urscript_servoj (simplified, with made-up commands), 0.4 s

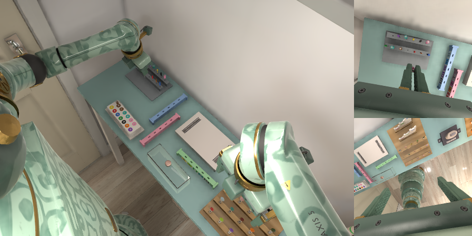R joints 113 31 -103 111 -104 98 -133, 398 -107 367, 0 0 -100, 0 -100 0, 110. L joints 12 46 -6 92 74 -101 50, 437 464 112, 21 5 -98, 22 -97 0, 7. Torso joints 439. Base. Camera 211 -182 932, 25 43 -87, 88 -48 1
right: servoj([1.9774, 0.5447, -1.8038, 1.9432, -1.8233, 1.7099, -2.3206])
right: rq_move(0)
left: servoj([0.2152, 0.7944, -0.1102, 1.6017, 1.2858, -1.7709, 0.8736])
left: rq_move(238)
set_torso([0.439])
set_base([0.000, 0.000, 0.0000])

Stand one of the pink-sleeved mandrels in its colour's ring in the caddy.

left: servoj([-0.0332, 0.8227, -0.1045, 1.9684, 1.2721, -1.8201, 1.1414])
left: rq_move(244)
